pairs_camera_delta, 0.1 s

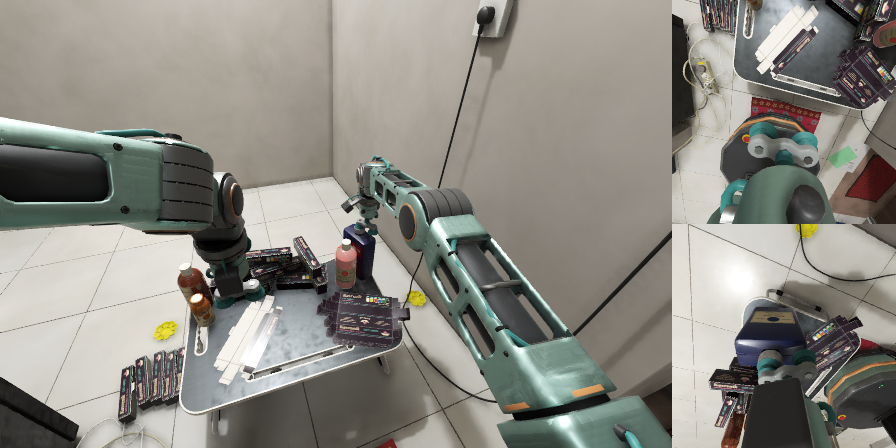R 96 18 856, 0 80 61, 81 36 -47, 0. L -160 123 454, 0 80 60, 95 -18 24, 40. Camera 988, 0 -80 -60

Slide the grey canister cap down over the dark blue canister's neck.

R: position x=-6 y=+9 z=-3 rotation rx=-1.2 ry=+19.6 rz=+13.0 | L: position x=+0 y=+0 z=+1 rotation rx=-0.1 ry=+0.0 rz=+0.0
